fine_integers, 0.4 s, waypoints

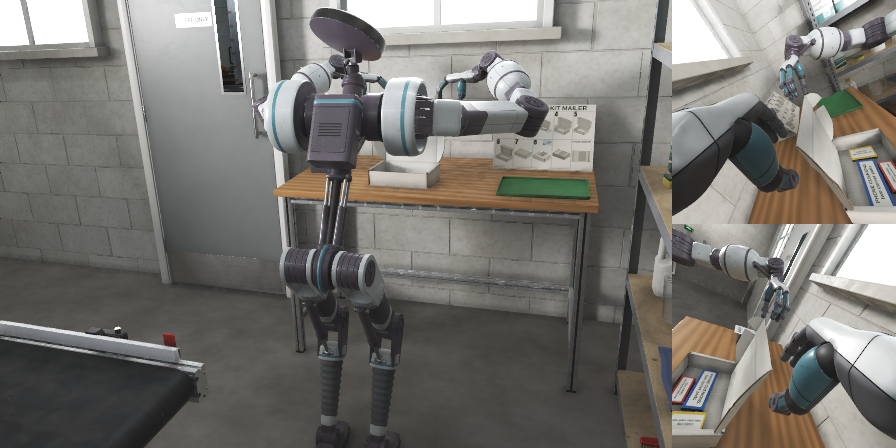R 866 -167 1142, 5 38 -92, 37 85 37, 62, tips 22 17 154, 30 99 154, 6 99 155. L 888 137 1144, 0 -39 -92, -24 89 -38, 62, tips 21 -17 153, 30 -99 154, 6 -99 154. Base. Camera -1723 -639 1519, 88 34 -33, 34 -94 -5
86638,-16662,114196,-5871,-30036,-6118,6189,2169,1684,15363,2985,9901,15443,563,9926,15470,88764,13670,114425,3742,-30122,6137,6184,2124,-1677,15299,2966,-9858,15417,607,-9945,15429,0,0,0

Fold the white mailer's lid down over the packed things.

87017,-16881,108731,-8454,-27278,-6023,6184,2147,1654,15364,2982,9949,15446,638,9891,15388,89131,13866,108866,6496,-27539,5766,6155,2105,-1675,15301,2966,-9870,15419,555,-9872,15461,-26,-9,-4
